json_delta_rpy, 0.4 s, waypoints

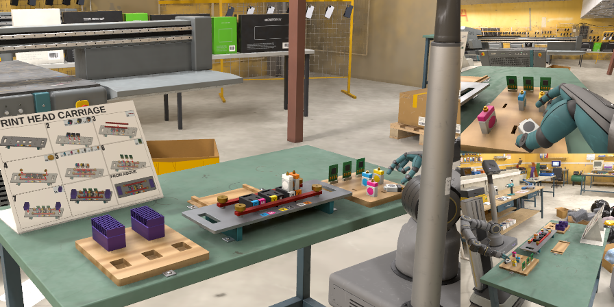R 378 -270 880, 25 69 -68, 96 -24 12, 37, tips 13 5 104, 13 73 105, 5 36 62. Base. Camera -693 1029 1390, 80 -54 -26, -56 -83 -1

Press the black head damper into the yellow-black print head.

{"arm": {"position": {"x": -4.9, "y": -0.8, "z": -8.9}, "rotation": {"roll": 10.2, "pitch": 3.4, "yaw": -25.0}, "thumb": {"thumb_x": 0.2, "thumb_y": 0.1, "thumb_z": 0.0}, "index": {"index_x": 0.0, "index_y": 0.2, "index_z": 0.0}, "middle": {"middle_x": 0.0, "middle_y": 0.2, "middle_z": -0.4}}, "base": {"forward": -0.2, "left": 0.0, "turn_left": 0.0}}
